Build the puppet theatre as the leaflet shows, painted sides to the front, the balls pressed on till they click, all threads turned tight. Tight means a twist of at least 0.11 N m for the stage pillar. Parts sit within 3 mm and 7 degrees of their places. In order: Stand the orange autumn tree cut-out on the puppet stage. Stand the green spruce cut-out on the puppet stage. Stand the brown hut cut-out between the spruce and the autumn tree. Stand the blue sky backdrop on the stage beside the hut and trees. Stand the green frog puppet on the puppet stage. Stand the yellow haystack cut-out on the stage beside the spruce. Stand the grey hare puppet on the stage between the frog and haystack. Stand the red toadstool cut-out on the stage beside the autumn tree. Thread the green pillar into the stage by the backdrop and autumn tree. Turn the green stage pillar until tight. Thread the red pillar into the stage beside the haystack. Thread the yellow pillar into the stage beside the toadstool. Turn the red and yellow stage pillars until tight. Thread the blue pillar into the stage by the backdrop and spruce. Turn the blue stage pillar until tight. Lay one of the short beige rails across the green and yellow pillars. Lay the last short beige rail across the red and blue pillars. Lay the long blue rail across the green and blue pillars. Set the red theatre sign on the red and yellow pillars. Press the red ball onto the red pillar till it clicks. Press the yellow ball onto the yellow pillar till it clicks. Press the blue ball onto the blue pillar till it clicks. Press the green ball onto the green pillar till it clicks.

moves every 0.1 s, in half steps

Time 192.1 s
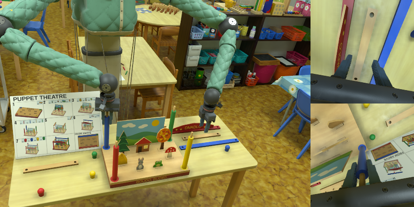C532 R464704526500600500400500500023e345606545 L597735574499600500530500405050e625612679

R497498502500612500500
R497498502500614500500e508528507
R497498502500614500500
R497498502500614500500
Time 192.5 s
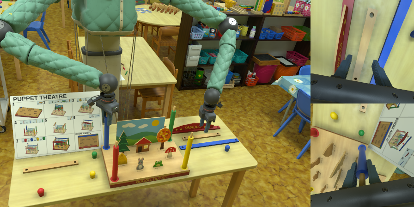C532 R464704526500600500431500573023e344611547 L597735574499600500530500405050e625612679

R497498502500604500500
R497498502500570500500
hold
hold
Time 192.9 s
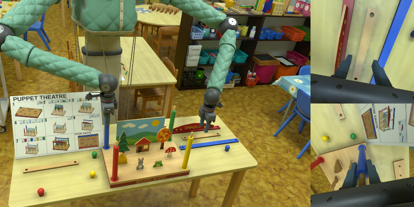C532 R464704526500600500474500597023e343616549 L597735574499600500530500405050e625612679

hold
R498498501501500502511
hold
hold
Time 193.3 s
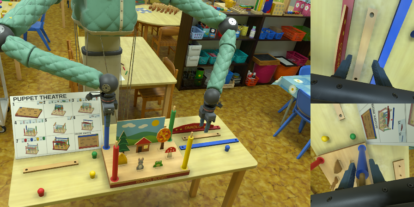C532 R464704526499600501475499597034e344616549 L597735574499600500530500405050e625612679

hold
R497496502499476498500e512492493
R497496502499432498500
R498496501500400500500
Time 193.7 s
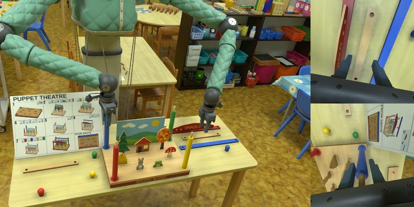C532 R464704526500600500447500585034e343614548 L597735574499600500530500405050e625612679

R498498501500388500500e522476485
R498498501500388500500
R498496501500388500500
R498498504502386499500e520478486
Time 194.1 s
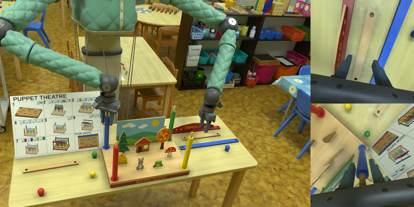C532 R464704526499600500402499521034e345609546 L597736574499600500530500405050e625612679

R497496502502386499500
R498496501500386500500
R498496501500386500500e521478488
R497498502500388500500
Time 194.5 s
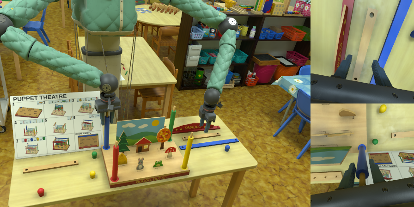C532 R464704526499600500417499444034e347603544 L597735574499600500530500405050e625612679

R498496501502386499500
R498498504502384499500e522480490
R498496501500386500500
R497496499499386498500
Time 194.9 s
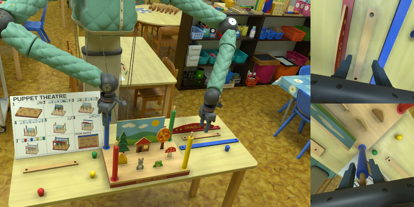C532 R464704526499600500484500401034e349597542 L597735574499600500530500405050e625612679

R497498502500386500500
R497498502502388499500e520482491
R497498502502388499500
R497496499500388500500
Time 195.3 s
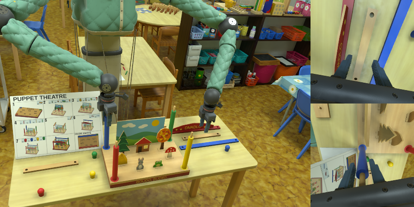C532 R464704526500600500560500420034e350593541 L597736574499600500530500405050e625612679

R498498501500388500500e523484491
R498498501500388500500
R498496501500388500500
R498498504500388500500e526486492
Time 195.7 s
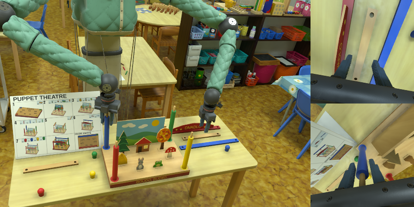C532 R464704526500600500599500487034e352589539 L597735574499600500530500405050e625612679

R498496501500386500500
R497496502500408500500
R497498502500454500500
hold
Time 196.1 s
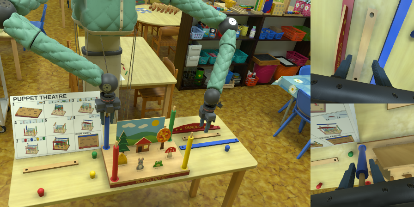C532 R464704526500600500593500537034e354585538 L597736574499600500530500405050e625612679

hold
R498496501500500500466
hold
hold
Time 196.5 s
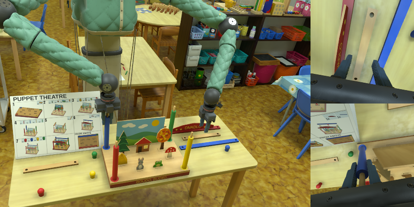C532 R464704526500600500592500538023e354585538 L597735574499600500530500405050e625612679

R497498502
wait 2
R497498502500524500500
R497498502500568500500e507518500
R497498502500600500500
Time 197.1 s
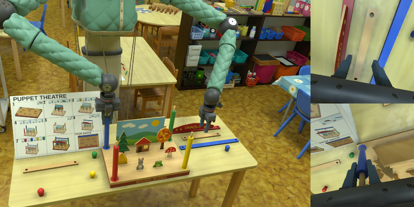C532 R464704526500600500598500518023e353586539 L597736574499600500530500405050e625612679

R498498501500612500500
R497498502500614500500e502526503
R497498502500614500500
R498498501500614500500
